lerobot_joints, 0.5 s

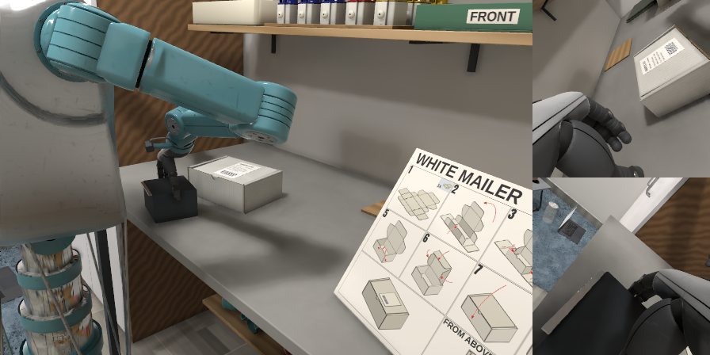R joints 73 24 -103 118 45 -47 27, 312 38 866, 0 0 -100, 20 98 0, 96, tips 17 -18 120, 20 112 118, 3 112 122. L joints 105 59 -124 88 -46 33 122, 528 289 948, 6 -5 -100, -53 85 -8, 30, tips 15 -24 124, 22 -69 126, 5 -70 126. Torso joints 337. Base. Camera -166 -930 1269, 60 73 -33, 78 -63 2
{"right_j1.pos": 73.2, "right_j2.pos": 24.4, "right_j3.pos": -103.0, "right_j4.pos": 117.5, "right_j5.pos": 45.0, "right_j6.pos": -46.5, "right_j7.pos": 26.8, "right_grip.pos": 100, "right_thumb_x.pos": 16.8, "right_thumb_y.pos": -17.8, "right_thumb_z.pos": 120.1, "right_index_x.pos": 20.0, "right_index_y.pos": 112.2, "right_index_z.pos": 118.2, "right_middle_x.pos": 2.9, "right_middle_y.pos": 111.8, "right_middle_z.pos": 122.2, "left_j1.pos": 105.4, "left_j2.pos": 58.7, "left_j3.pos": -123.6, "left_j4.pos": 88.3, "left_j5.pos": -46.4, "left_j6.pos": 33.0, "left_j7.pos": 122.3, "left_grip.pos": 31, "left_thumb_x.pos": 15.1, "left_thumb_y.pos": -24.4, "left_thumb_z.pos": 124.2, "left_index_x.pos": 21.5, "left_index_y.pos": -68.9, "left_index_z.pos": 125.6, "left_middle_x.pos": 4.6, "left_middle_y.pos": -69.9, "left_middle_z.pos": 125.5, "t1.pos": 336.6, "forward.pos": 0.0, "left.pos": 0.0, "turn_left.pos": 0.0}

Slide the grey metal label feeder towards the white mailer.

{"right_j1.pos": 71.9, "right_j2.pos": 6.5, "right_j3.pos": -100.5, "right_j4.pos": 102.1, "right_j5.pos": 48.3, "right_j6.pos": -48.6, "right_j7.pos": 26.1, "right_grip.pos": 100, "right_thumb_x.pos": 16.6, "right_thumb_y.pos": 16.9, "right_thumb_z.pos": 124.7, "right_index_x.pos": 20.7, "right_index_y.pos": 94.8, "right_index_z.pos": 122.9, "right_middle_x.pos": 3.7, "right_middle_y.pos": 96.5, "right_middle_z.pos": 124.4, "left_j1.pos": 105.1, "left_j2.pos": 58.8, "left_j3.pos": -123.3, "left_j4.pos": 88.0, "left_j5.pos": -46.0, "left_j6.pos": 33.2, "left_j7.pos": 121.8, "left_grip.pos": 32, "left_thumb_x.pos": 15.5, "left_thumb_y.pos": -24.8, "left_thumb_z.pos": 124.2, "left_index_x.pos": 21.2, "left_index_y.pos": -69.5, "left_index_z.pos": 125.9, "left_middle_x.pos": 3.7, "left_middle_y.pos": -70.5, "left_middle_z.pos": 125.9, "t1.pos": 336.5, "forward.pos": 0.0, "left.pos": 0.0, "turn_left.pos": 0.0}
